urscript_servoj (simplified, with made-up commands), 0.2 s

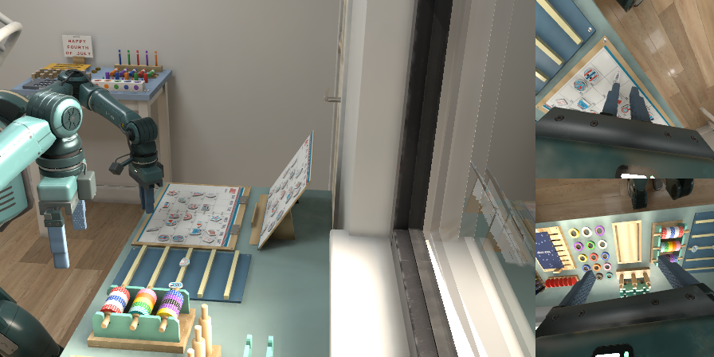R joints 130 68 -94 121 -59 110 -122, 316 -284 295, 0 0 -100, 0 100 0, 110. L joints 99 77 -109 126 -94 81 -100, 346 316 54, 0 0 -100, -51 86 0, 19. Torso joints 325. Base. Camera 576 -1168 795, 5 91 -41, 100 -5 2
right: servoj([2.2738, 1.1920, -1.6388, 2.1062, -1.0266, 1.9271, -2.1357])
right: rq_move(0)
left: servoj([1.7273, 1.3472, -1.8955, 2.2037, -1.6450, 1.4108, -1.7527])
left: rq_move(211)
set_torso([0.325])
set_base([0.000, 0.000, 0.0000])

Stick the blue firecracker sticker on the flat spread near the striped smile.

left: servoj([1.8131, 1.4610, -1.8130, 2.2503, -1.5508, 1.5523, -1.8236])
left: rq_move(118)
set_base([0.000, 0.000, -0.0001])
